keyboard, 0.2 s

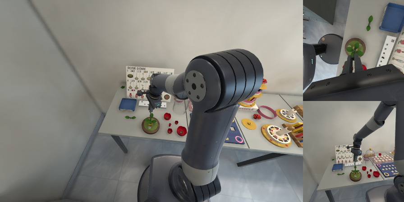R -5 553 387, -18 98 -8, -40 0 92, 9. Base. Head 6 50. Camera 779, 0 77 64, 100 0 0

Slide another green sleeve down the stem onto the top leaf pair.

> f16 k1 j2 x2
